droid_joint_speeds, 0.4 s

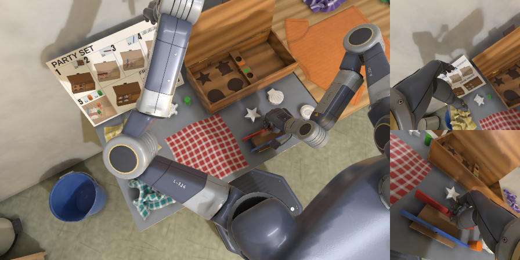R joints 25 77 -132 131 19 -91 126, 311 -92 42, 0 0 -100, 100 -3 0, 0, tips 16 38 123, 24 51 125, 2 51 124, -9 41 57, -21 40 52. L joints 29 104 -57 73 67 -98 39, 590 152 418, 0 0 -100, -100 0 0, 96, tips 15 12 123, 21 -106 124, 4 -106 125, -13 -107 122, -28 -104 102. Torso joints 555. Base. Camera 162 301 946, 29 -14 -95, -47 -88 -1

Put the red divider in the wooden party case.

[0.00, 0.11, 0.15, 0.10, 0.17, -0.06, -0.04, 1.00, -0.004, 0.002, 0.000, 0.000, 0.000, 0.000, -0.002, -0.003, -0.001, 0.000, 0.003, -0.002, -0.001, 0.003, -0.003, 0.00, 0.01, 0.00, -0.01, 0.00, 0.00, 0.00, 0.00, 0.000, 0.000, 0.000, 0.000, 0.000, 0.000, 0.000, 0.000, 0.000, 0.000, 0.000, 0.000, 0.000, 0.000, 0.000, -0.003, 0.000, 0.000, 0.000]
